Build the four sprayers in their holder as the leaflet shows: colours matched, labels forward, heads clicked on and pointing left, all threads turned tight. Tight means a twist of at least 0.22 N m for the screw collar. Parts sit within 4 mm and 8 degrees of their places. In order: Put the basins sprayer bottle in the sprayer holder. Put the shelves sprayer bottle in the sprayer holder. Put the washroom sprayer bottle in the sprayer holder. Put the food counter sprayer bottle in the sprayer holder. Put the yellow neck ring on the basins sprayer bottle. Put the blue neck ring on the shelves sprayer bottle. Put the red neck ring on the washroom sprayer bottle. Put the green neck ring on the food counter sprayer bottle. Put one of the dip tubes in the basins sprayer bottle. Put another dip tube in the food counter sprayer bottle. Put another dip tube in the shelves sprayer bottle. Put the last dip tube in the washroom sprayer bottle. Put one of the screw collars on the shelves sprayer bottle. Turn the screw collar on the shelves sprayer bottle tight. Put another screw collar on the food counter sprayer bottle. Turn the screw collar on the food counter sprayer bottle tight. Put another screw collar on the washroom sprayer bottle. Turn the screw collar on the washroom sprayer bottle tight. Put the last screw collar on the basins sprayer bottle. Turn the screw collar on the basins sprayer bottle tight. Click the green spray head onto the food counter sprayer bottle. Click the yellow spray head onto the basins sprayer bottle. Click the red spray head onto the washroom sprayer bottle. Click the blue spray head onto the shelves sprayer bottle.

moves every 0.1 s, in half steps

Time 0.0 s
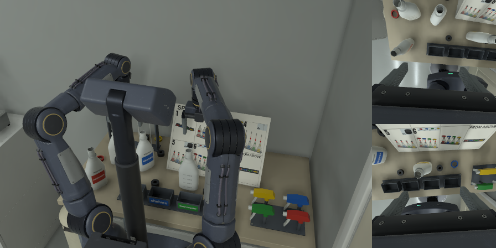C535 R513686498500600500597500475110e525630420 L443676505500600500597500475110e402632439

R500498498 L500498498
R500494498 L500494498
R500482498e500482500 L501482496e500482500
R501464496e500464500 L501464496e500464500
R501452496e500456500 L500452498e502456502
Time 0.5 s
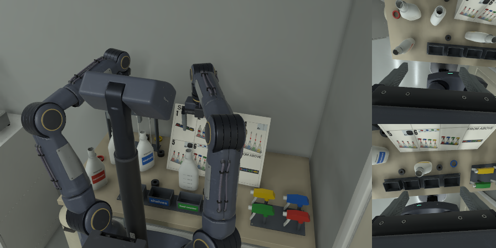C535 R513681498500600500597500475110e525627420 L443671504500600500597500475110e402628439

R500448498e500458502 L500448498e502458502
R500452498e500460502 L500450498e502458502
R500458498e500458502 L500456498e500458500
R500460498e500458500 L501460496e500458500
R500464498e500458500 L501464496e500458500
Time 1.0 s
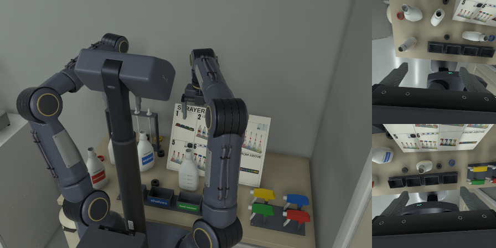C535 R513668498500600500597500475110e525615420 L443658504500600500597500475110e402616440

R501478496e500468500 L500478498e500468500
hold
hold
hold
hold
hold
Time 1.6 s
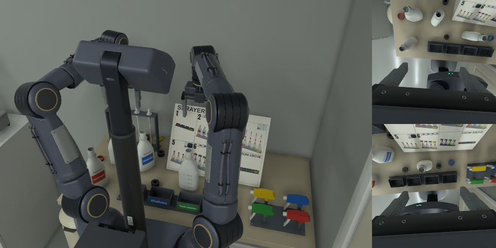C535 R513667498500600500597500475110e525611420 L443657505500600500597500475110e402612439

B503503500
B510512500
B518522500
B521525500
B517519501
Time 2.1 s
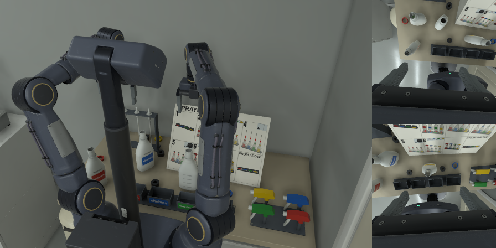C535 R507667506500600500597500475110e519611429 L437657513500600500597500475110e396612448

hold
hold
hold
hold
hold
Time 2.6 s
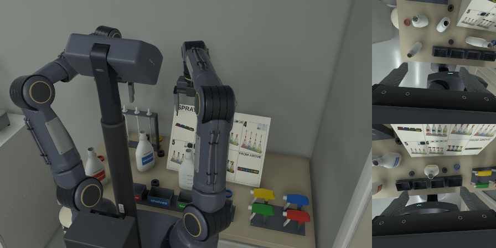C535 R506667508500600500597500476110e517611431 L436656514500600500597500475110e394612450

hold
hold
hold
hold
hold
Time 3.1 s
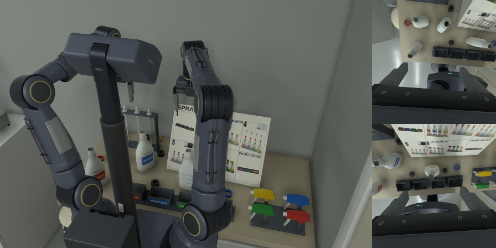C535 R506667508500600500597500476110e517611431 L436657515500600500597500476110e394612450

R498508498500492500460
R499520496500482500460
R497534493500470500460
R495544493500462500460
R495554493500452500460
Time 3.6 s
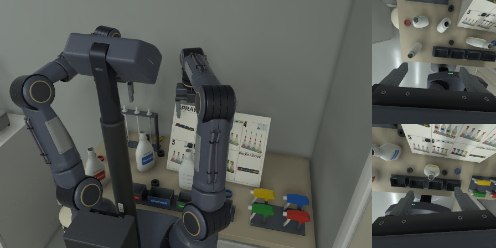C535 R505674508500600500600500497079e519611431 L436657515500600500597500476110e394612450

R495560493502446500473
R495564493502444500500
R493566491500444500500
R493570493500444500500
R493568493500446500500
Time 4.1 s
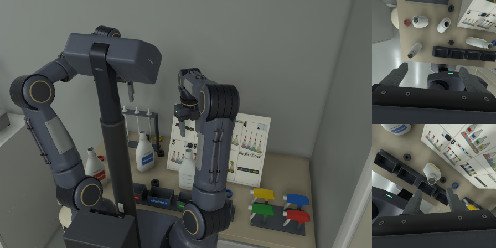C535 R503692506500600500588500548052e521612433 L436657515500600500597500476110e394612450

R493566493500452500500
R495558493500462502500
R499546496502478502500
R501534496502492500500
R501518496
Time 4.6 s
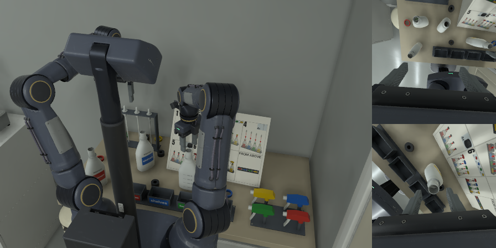C535 R502707506500600500570500571052e521614438 L436657515500600500597500476110e394612450

R500504498500500500500
hold
R500498498
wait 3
R501498496
hold
hold
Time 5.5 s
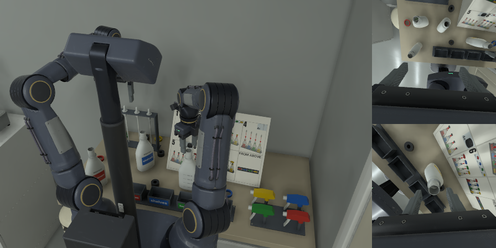C535 R502708505500600500570500571052e521614438 L436657515500600500597500476110e394612450

hold
R500516498
R498534498500498500500
R498542500
R500538500
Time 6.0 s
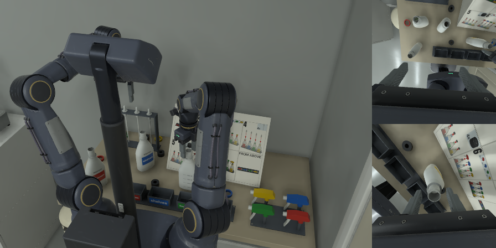C535 R502715506500600500569500572052e520615441 L436657515500600500597500476110e394612450

R500522498
hold
hold
hold
R500498498500500498460
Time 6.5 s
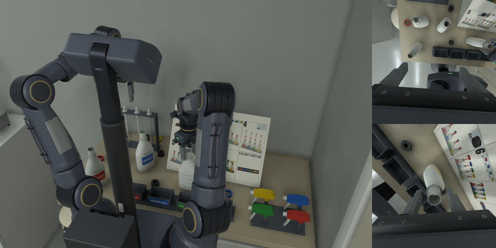C535 R502717506500600500569500572052e520615443 L436657515500600500597500476110e394612450

R500498498500500498460
R500500498500500500460
R500500498500500500460
R500498498500500500466
R500498498
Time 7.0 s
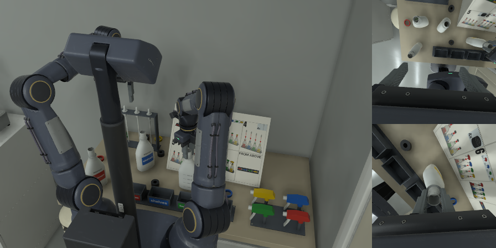C535 R502717506501600500569500572025e519615443 L436657515500600500597500476110e394612450

R500496498e494498497
R500482498e496496489
R501468496502504500500
R507460491500518500500
R514458488500534500500
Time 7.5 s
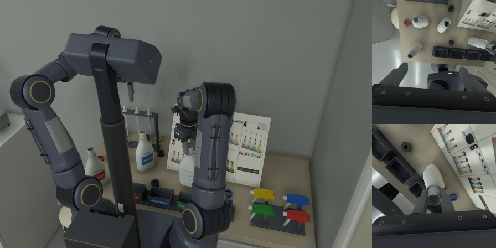C535 R503710505500600500576500565025e520614439 L436657515500600500597500476110e394613450

R516464484500546500500
R519472481500554500500
R521478479500558500500
R521482479500558500500
R519484479500558500500
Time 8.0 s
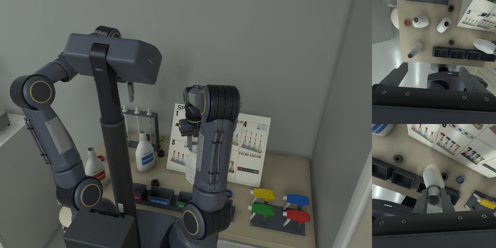C535 R508704500500600500598500518025e521612431 L436657515500600500597500476110e394613450

R519486479500556500500
R519488479500556500500
R522488477500558500500
R520488475500558500500
R520488477500556500500
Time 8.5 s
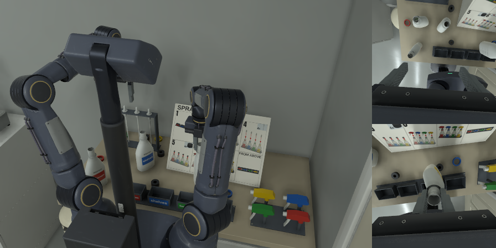C535 R514701494500600500593500464025e524610424 L436657515500600500597500476110e394613450

R520490477500556500500e501494478
R520490475500558500500
R518492474500558500500
R518494472498558500500
R518494474498558500500
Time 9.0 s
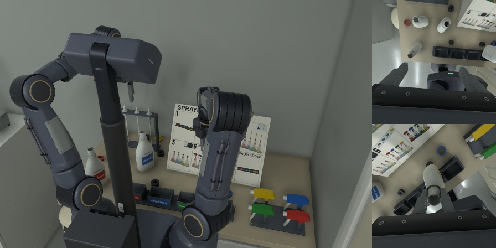C535 R519699488500600499560500420025e526609417 L436657515500600500597500476110e394612450

R518494474500556500500
R518496474500556500500
R518496474500558500500
R518496474500558500500
R518496472500556498500
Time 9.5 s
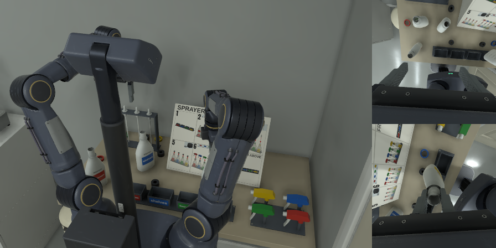C535 R524698481500600500509500400025e531610410 L436657515500600500597500476110e394612450

R518496472500556498500
R518496474500556500500
R520498473500558500500
R518500474500558500500
R516502476500552500500
